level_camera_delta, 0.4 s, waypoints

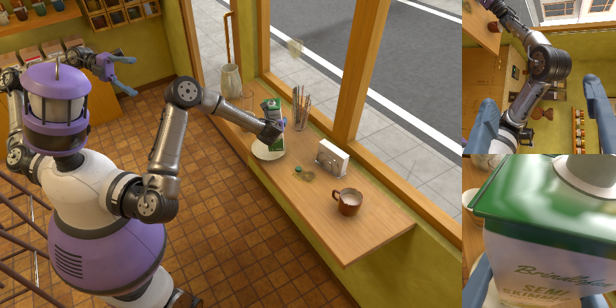R 100 830 986, 16 50 85, 99 -10 -13, 70. L -364 527 892, 88 17 -43, 24 -97 10, 100. Camera 1013, -6 71 70, 100 9 0

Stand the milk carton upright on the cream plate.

R480540526501494511496 L499500499
